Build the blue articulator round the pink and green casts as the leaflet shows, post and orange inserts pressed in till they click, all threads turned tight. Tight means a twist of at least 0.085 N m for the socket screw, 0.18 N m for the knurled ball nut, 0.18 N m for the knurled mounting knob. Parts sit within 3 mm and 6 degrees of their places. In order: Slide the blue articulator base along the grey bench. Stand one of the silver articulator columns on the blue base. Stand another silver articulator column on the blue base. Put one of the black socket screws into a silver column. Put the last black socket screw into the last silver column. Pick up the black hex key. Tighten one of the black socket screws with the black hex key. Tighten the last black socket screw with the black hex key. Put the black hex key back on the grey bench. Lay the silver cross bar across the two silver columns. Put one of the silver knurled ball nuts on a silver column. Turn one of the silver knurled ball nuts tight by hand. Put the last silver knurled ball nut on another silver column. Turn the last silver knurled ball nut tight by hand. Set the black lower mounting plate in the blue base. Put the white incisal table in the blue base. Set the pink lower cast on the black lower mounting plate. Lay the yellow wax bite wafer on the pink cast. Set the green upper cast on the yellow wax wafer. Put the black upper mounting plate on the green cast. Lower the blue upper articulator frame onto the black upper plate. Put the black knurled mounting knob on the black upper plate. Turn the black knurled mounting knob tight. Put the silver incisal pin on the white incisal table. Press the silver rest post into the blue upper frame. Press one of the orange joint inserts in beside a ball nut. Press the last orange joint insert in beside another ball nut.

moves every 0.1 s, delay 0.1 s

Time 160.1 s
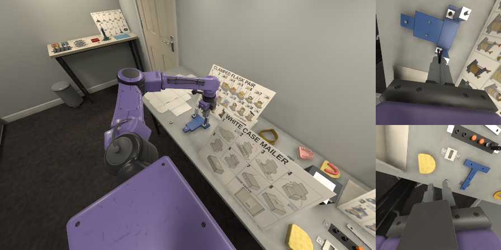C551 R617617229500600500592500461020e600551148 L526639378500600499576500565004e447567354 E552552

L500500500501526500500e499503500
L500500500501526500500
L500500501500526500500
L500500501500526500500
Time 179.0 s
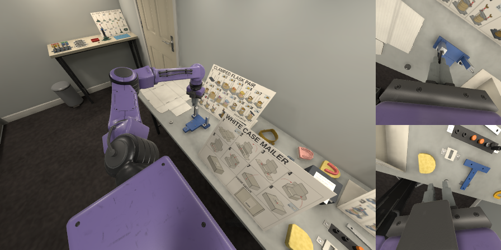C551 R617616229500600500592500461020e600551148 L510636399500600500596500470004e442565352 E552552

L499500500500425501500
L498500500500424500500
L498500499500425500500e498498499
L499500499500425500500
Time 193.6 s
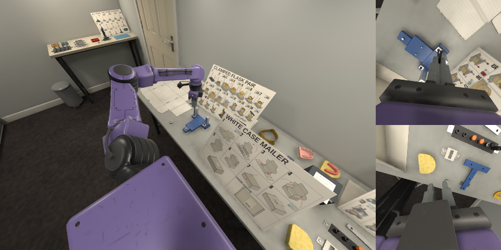C551 R617617229500600500592500461020e600551148 L509636398500600500511500599004e442562352 E552552

L501500498500425500500
L501500499500425500500
L501500499500425500500
L501500499500425500500
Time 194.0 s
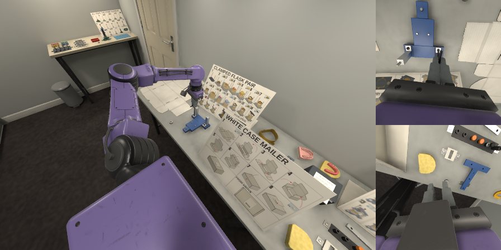C551 R617617229500600500592500461020e600551148 L510637398500600500439500579004e442562352 E552552

L501500499500424500500e503494500
L502500499500424500500
L502500500500424500500
L502500500500425500500e505492500
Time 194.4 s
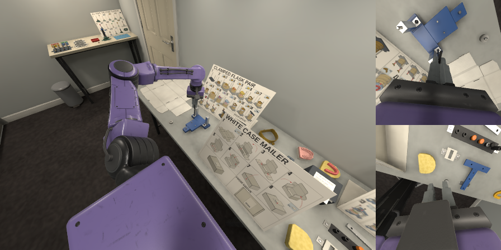C551 R617616229500600500592500461020e600551148 L510637397500600500400500492004e444558352 E552552

L502499501500425500500
L501500501500427500500
L501499501501437500500e505490499
L500500501501452500500
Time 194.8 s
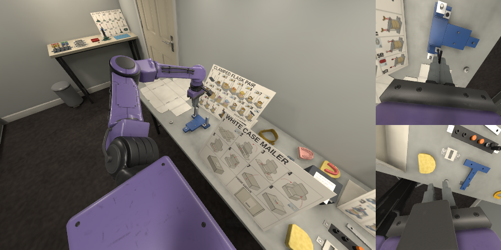C551 R617616229500600500592500461020e600551148 L511637398500600500439500420004e446555352 E552552

L500500500500471500500
hold
L500499501500496500500
hold
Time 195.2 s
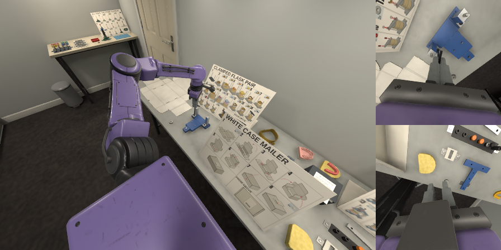C551 R617616229500600500592500461020e600551148 L511637398500600500462500408004e447554351 E552552

hold
L500500500
hold
L500502499
L500504499
L500505499
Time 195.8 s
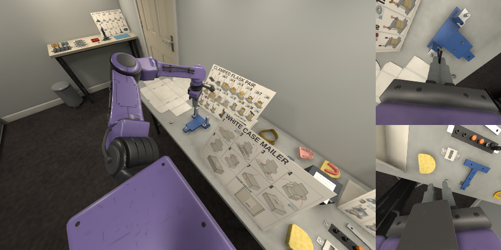C551 R617616229500600500592500461020e600551148 L511637398500600500461500408004e447554351 E552552

L500505500500501500500
L500503500500510500500
L500502499500522500500
L499500499500541500500e494510501
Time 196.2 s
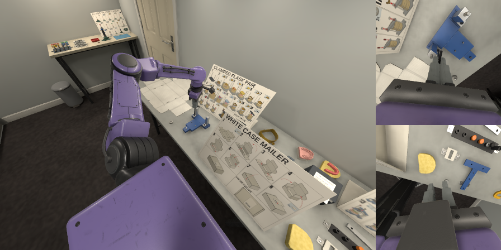C551 R617616229500600500592500461020e600551148 L511638398500600500456500410004e447554352 E552552

L499500498500555500500
L499500499499565500500
L499500499499568500500
L499500499499569500500e495509500
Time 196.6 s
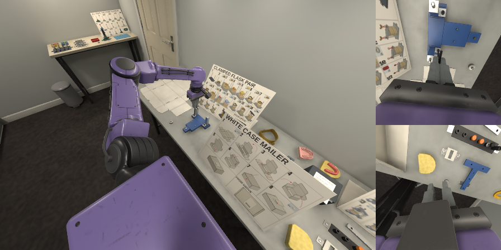C551 R617616229500600500592500461020e600551147 L511638398500600500408500462004e445557352 E552552

L498500499499569500500
L498500499499569500500
L498500499499569500500
L498500500500569500500e496508500
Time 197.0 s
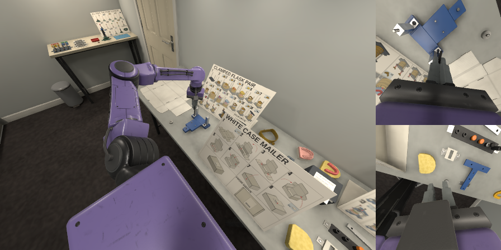C551 R617616229500600500592500461020e600551147 L510638397500600500408500540004e443560352 E552552

L499500500500570500500
L499500500500570500500
L499500501500570500500
L499500501500569500500
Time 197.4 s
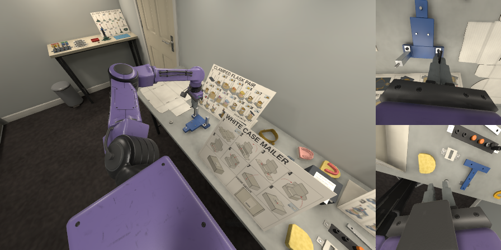C551 R617616229500600500592500461020e600551148 L510638398500600500457500590004e442562352 E552552

L499500501500569501500
L500500501500569501500e500507501
L500500501500567501500
L500500501500557500500
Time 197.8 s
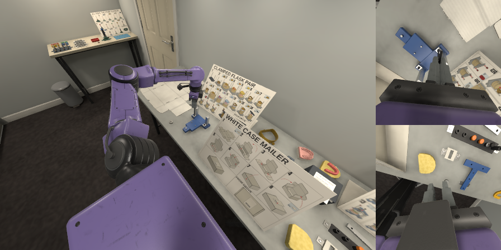C551 R617616229500600500592500461020e600551148 L510639398500600500545500589004e442564352 E552552

L500500501500544500500
L500500500500527500500
hold
hold
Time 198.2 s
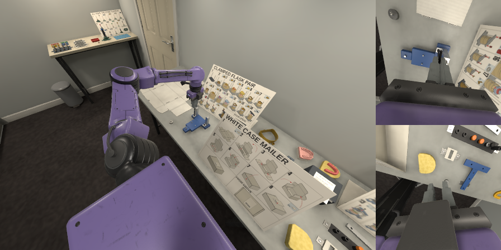C551 R617617229500600500592500461020e600551148 L510639399500600500576500566004e442565352 E552552

hold
hold
L500500500500508500500
L500500500500516500500
L500500500500523500500
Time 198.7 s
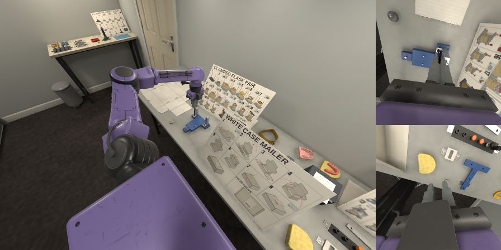C551 R617617229500600500592500461020e600551148 L510639399500600500579500561004e442565352 E552552

L500500500500525500500
L500500500500525500500
L500500500500525500500
L500500500500525500500
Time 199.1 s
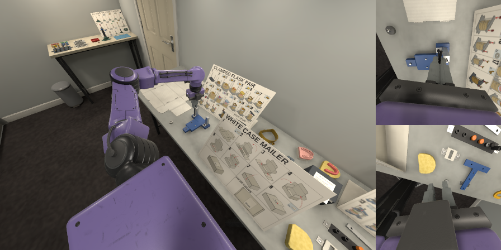C551 R617617229500600500592500461020e600551148 L510639399500600500593500536004e442565352 E552552

L500500500500525500500
L501500500500525500500
L501500500500525500500
L501500500500525500500
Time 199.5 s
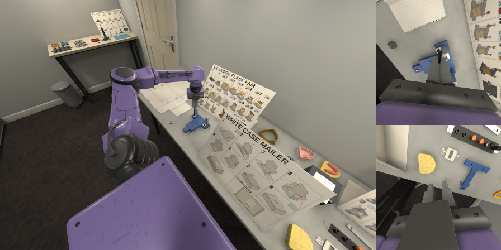C551 R617617229500600500592500461020e600551148 L510639399500600500599500511004e442565352 E552552

L501500500500525500500
L501500500500525500500
L501500500500525500500
L500500500500525500500
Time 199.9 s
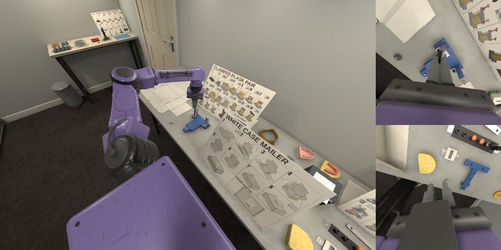C551 R617617229500600500592500461020e600551148 L510639399500600500598500478004e443565352 E552552

L500500500500524500500
L500500500500524500500
L501500500500525500500
L501500499500525500500
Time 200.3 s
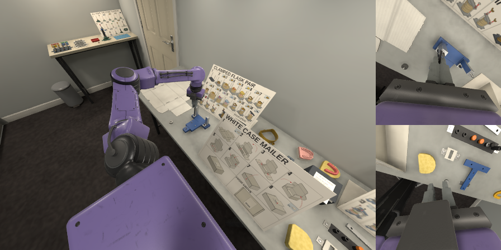C551 R617617229500600500592500461020e600551148 L510639399500600500587500451004e443566352 E552552

L501500499500525500500
L500500499500525500500
L500500500499524500500e499505500
L500500500500500500500e500501500
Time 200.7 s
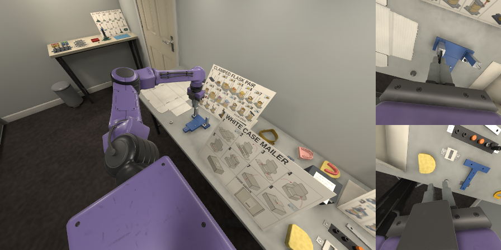C551 R617617229500600500592500461020e600551148 L511639399500600501572501430004e443566352 E552552

Le501498500
hold
hold
hold
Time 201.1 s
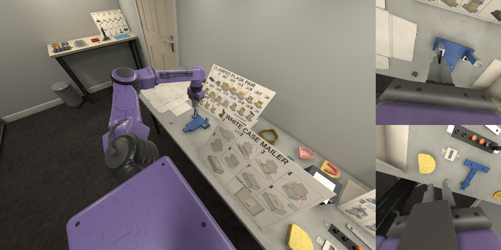C551 R617617229500600500592500461020e600551148 L511639399500600500572500430004e443565352 E552552

L500500500500501500500
L500500500500506500500
L500500500500511500500
L500500500500510500500
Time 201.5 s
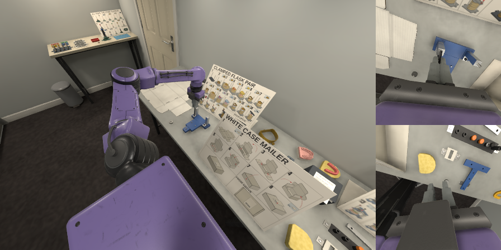C551 R617616229500600500592500461020e600551148 L511639399500600500569500428004e443565352 E552552

L500500500500506500500
hold
hold
hold
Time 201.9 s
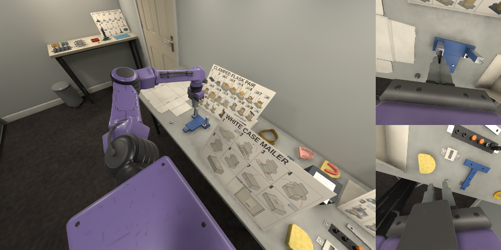C551 R617616229500600500592500461020e600551148 L511639399500600500564500423004e443565352 E552552

L500500500500505500500
L500500500500508500500
hold
hold
hold
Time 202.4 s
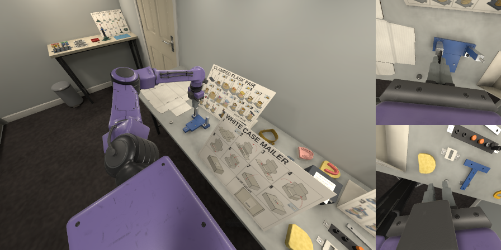C551 R617616229500600500592500461020e600551148 L511639399500600500559500419004e443565352 E552552

hold
R494495506501499500500 L500500500500498500500
R486490514503498499500 L500500500500495500500
R476482525506495498500 L500499500500495500500
R467476533509493496500 L500496500500496500500
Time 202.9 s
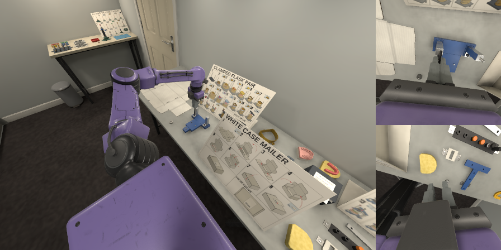C551 R615615232500600502593501462020e599548149 L510639399500600500561500421004e443565352 E552552

R461472540512491496500 L499488500
R458470542514490496500e500484512 L499478498500498500500
R457469544516488496500 L494467491502492502500
R457468544517487496500 L488460482503484504500
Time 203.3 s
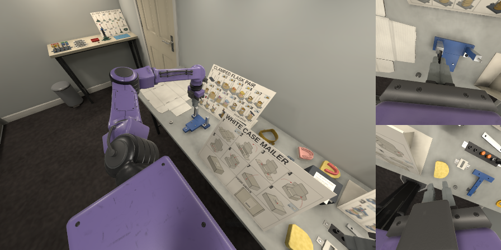C551 R604607243504599513596500471020e599543152 L510636398500600500563500423004e442565352 E552552

R458469544518487496500 L484457467505475506500
R458469543519487497500 L482459455506467508500
R457469543519486498500e501490513 L486462446506462510500
R457468543519486499500 L491465442505458512500
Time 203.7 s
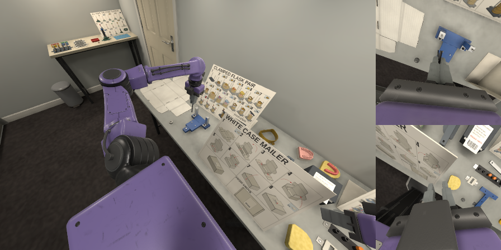C551 R588595259505594535599500487020e599536158 L506621387493600506583509445004e433566348 E552552

R457469543519486500500 L497468442503457514500
R457469544519487500500 L501471444502456515500e517477505
R455469545518487501500 L505473446500456515500
R454469545517488501500 L508474447499456514500
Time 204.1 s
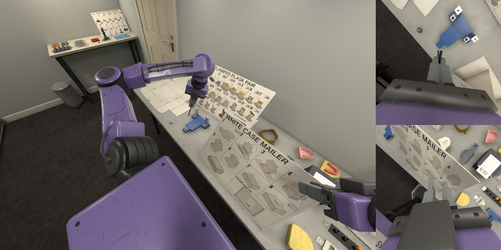C551 R573585274499584554600500502020e598531165 L504610368476597502597524492004e436560349 E552552

R455472543515489502500e499484532 L511474448497456514500
R459478539513491502500e498486532 L514474448496456513500
R469489529509494502500e499490527 L519474448494456513500
R479500521506496501500 L523474448493456512500
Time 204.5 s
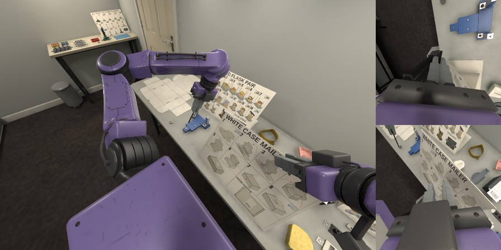C551 R559576288491575566599500514020e598526176 L508601351465592485584538537004e446546348 E552552

R489508515504498501500 L527473449491456511500
R495512513 L530473450490455509500e517475491
R498509509 L535473450488455508500e513482492
R499505505 L541473451487455506500e510487494
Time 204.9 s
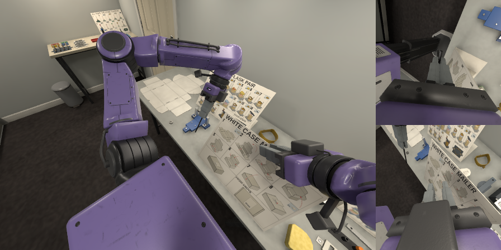C551 R554579293488572569599500517020e597525182 L517593334468586459551552568004e452536345 E552552

L548472453487456505500e510488495
L554471456487457503500
L559472461488461502500
L560475469489465500500
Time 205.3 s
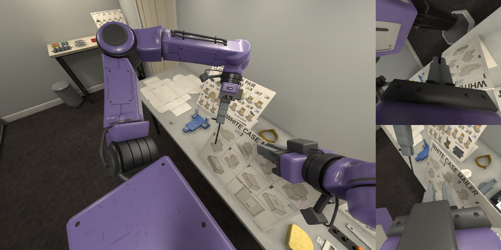C551 R554580294488572569599500517020e597524182 L531585320487578439516563576004e455533344 E552552

L553481480491474499500
L541487489494482499500
L525494496496490499500
hold
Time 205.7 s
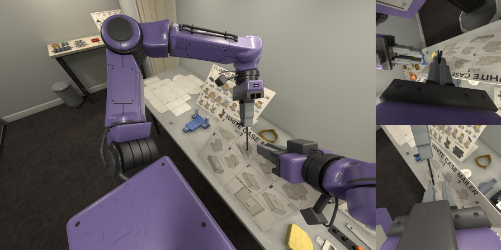C551 R554580294488572569599500517020e597524182 L549577312509571430490571570004e462529342 E552552

hold
L500499500
hold
R500501500
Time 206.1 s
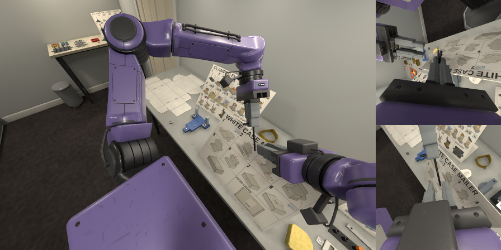C551 R554580294488572569599500517020e597524182 L551577312512570429488572569004e462529342 E552552

R500505504
R500511509
R499516515500499499500
R498520519
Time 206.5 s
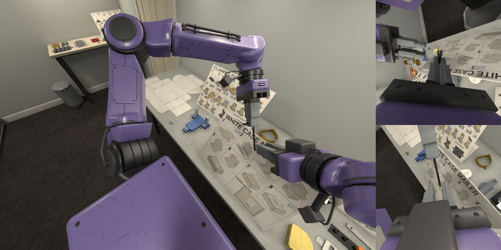C551 R554582296488572569599500517020e597524185 L551577312512570429488572569004e462529342 E552552

R498518518
R498515514
hold
R499503502
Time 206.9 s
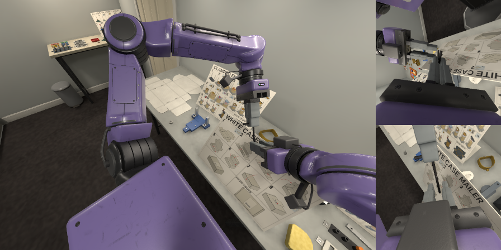C551 R554588301488572569598500518020e596523192 L551577312512570429488572569004e462529342 E552552

hold
hold
hold
R500500500500500500480
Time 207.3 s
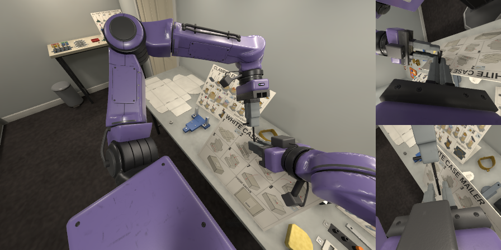C551 R553588302488572569598500517020e596523192 L551577312512570429488572569004e462529342 E552552

hold
R500500500
hold
hold
hold
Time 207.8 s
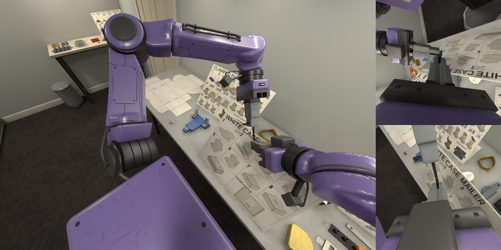C551 R553588302488572569598499518004e596523192 L551577312511570429488572569004e462529342 E552552

hold
hold
L500500499500500500516
hold
hold
L500500500
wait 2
E494500
E478500
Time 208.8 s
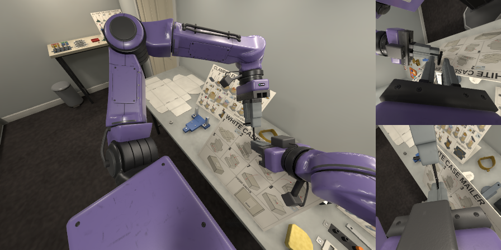C551 R553588302488572569598500517004e596523192 L551577312511570429488572569020e462529342 E552552

E452500
E421500
E391500
E364500
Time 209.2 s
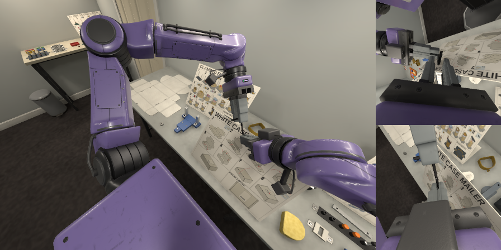C551 R539588311475572565593500536004e602523212 L535577320525570433475572565020e441529333 E541552

E344500
E329500
E323500
E323500
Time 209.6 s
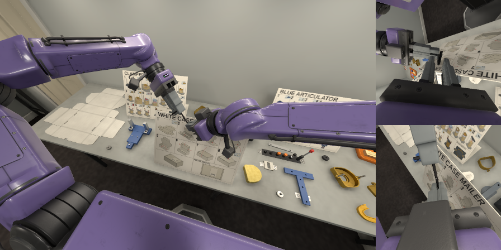C551 R485588318441572538554500584004e594523276 L476577324560570460442572538020e393529279 E505552

E331500
E346500
E368500
E396500
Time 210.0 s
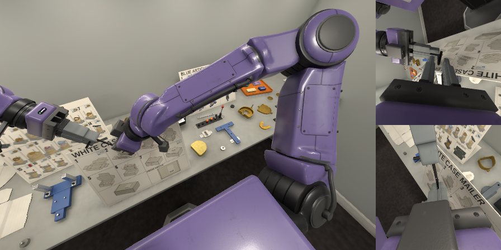C551 R438588294430572497495500600004e552523322 L428577293572570502430572497020e386529208 E469552

E428500
hold
hold
hold
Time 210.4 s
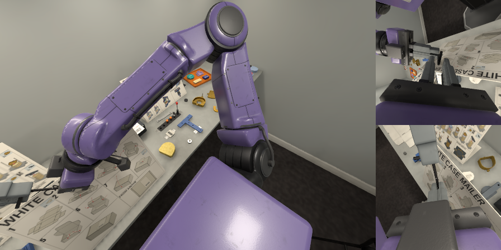C551 R420588267436572471459500591004e515523335 L410577262566570529436572472020e403529168 E448552

hold
hold
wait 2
L494494497
R500500502 L489487495
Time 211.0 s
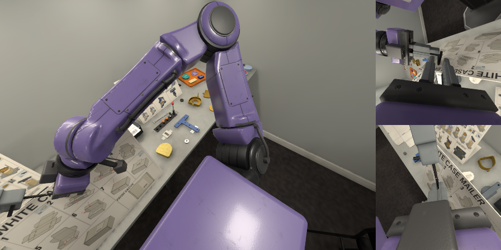C551 R419588266437572471458500591004e514523335 L410577261566570529437572471020e404529167 E447552

R500500511500501500500 L486482493500500501500
R500500523500503499500e510510512 L487483491500500502500
R504500540501505498500e521516519 L486493485499501504500
R510501554501507496500e531520523 L483506476497502506500
